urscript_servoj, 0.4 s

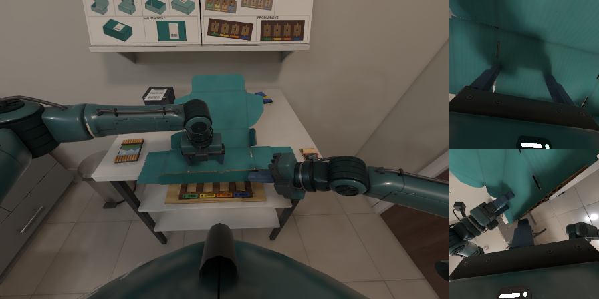R joints 51 67 -71 135 58 -32 100, 382 -89 59, 41 73 -55, -27 -48 -84, 0. L joints 88 24 -97 99 74 -79 78, 481 53 17, 23 0 -97, 2 -100 1, 96. Torso joints 300. Base. Head -1 44. Camera 110 -2 431, 72 -2 -70, -2 -100 0
servoj([0.8836, 1.1702, -1.2440, 2.3637, 1.0157, -0.5508, 1.7533]) # right
rq_move(255) # right
servoj([1.5283, 0.4181, -1.6938, 1.7273, 1.2875, -1.3824, 1.3674]) # left
rq_move(33) # left
set_torso([0.300])
set_base([0.000, 0.000, 0.0000])
set_head([-0.0238, 0.7741])

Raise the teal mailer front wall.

servoj([0.9327, 1.1048, -1.2509, 2.2352, 1.1367, -0.5393, 1.6359]) # right
servoj([1.5140, 0.4155, -1.7061, 1.7193, 1.2823, -1.3721, 1.3557]) # left
rq_move(32) # left
set_base([0.000, 0.000, 0.0001])
